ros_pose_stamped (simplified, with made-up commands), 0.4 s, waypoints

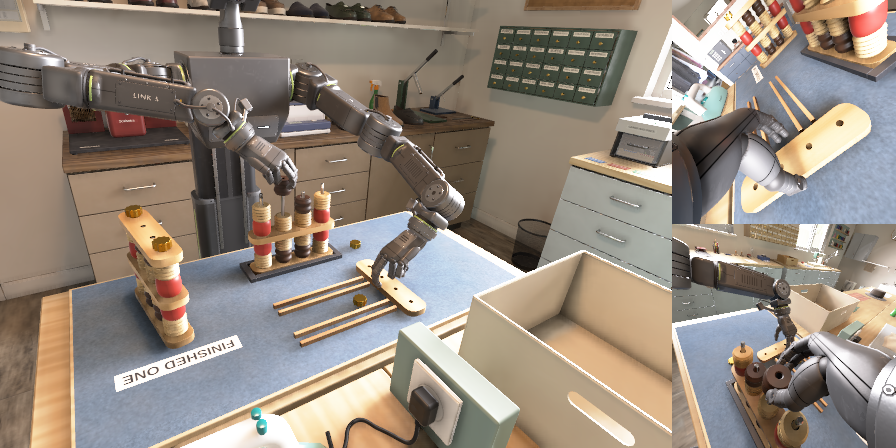R 431 -26 228, -24 40 -89, 86 50 -1, 31, tips 13 17 104, 20 60 105, 5 60 105, -8 36 47, -18 35 43. L 620 145 43, -6 0 -100, -1 100 0, 56, tips 13 -5 105, 19 -73 105, 5 -74 105, -8 -34 55, -18 -33 50. Base. Camera 1161 -347 526, -75 48 -45, 51 86 5
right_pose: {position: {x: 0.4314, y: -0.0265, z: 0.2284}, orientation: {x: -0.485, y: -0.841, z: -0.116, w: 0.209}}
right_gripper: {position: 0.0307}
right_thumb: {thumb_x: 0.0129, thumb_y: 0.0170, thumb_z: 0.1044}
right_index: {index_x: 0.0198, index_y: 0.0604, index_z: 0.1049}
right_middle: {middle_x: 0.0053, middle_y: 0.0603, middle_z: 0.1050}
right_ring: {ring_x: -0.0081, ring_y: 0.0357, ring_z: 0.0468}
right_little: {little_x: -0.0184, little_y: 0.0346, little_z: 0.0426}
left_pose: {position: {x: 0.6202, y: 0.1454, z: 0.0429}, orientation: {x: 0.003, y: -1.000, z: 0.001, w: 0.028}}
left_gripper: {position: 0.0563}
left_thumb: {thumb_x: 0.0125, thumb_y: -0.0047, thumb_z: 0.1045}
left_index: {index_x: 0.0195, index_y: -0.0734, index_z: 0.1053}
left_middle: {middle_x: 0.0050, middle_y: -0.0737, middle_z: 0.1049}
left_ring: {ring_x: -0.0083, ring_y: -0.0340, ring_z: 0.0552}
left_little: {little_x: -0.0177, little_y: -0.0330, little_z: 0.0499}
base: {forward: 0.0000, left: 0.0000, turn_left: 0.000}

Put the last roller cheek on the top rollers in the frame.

right_pose: {position: {x: 0.4310, y: -0.0266, z: 0.2175}, orientation: {x: -0.485, y: -0.841, z: -0.116, w: 0.209}}
right_gripper: {position: 0.0159}
right_thumb: {thumb_x: 0.0158, thumb_y: 0.0476, thumb_z: 0.0934}
right_index: {index_x: 0.0179, index_y: 0.0433, index_z: 0.1000}
right_middle: {middle_x: 0.0048, middle_y: 0.0443, middle_z: 0.0990}
right_ring: {ring_x: -0.0082, ring_y: 0.0358, ring_z: 0.0466}
right_little: {little_x: -0.0180, little_y: 0.0342, little_z: 0.0430}
left_pose: {position: {x: 0.6200, y: 0.1453, z: 0.0258}, orientation: {x: 0.002, y: -1.000, z: 0.000, w: 0.027}}
left_gripper: {position: 0.0325}
left_thumb: {thumb_x: 0.0126, thumb_y: -0.0116, thumb_z: 0.1045}
left_index: {index_x: 0.0200, index_y: -0.0676, index_z: 0.1053}
left_middle: {middle_x: 0.0049, middle_y: -0.0654, middle_z: 0.1049}
left_ring: {ring_x: -0.0084, ring_y: -0.0340, ring_z: 0.0554}
left_little: {little_x: -0.0175, little_y: -0.0327, little_z: 0.0493}
base: {forward: 0.0000, left: 0.0001, turn_left: 0.000}
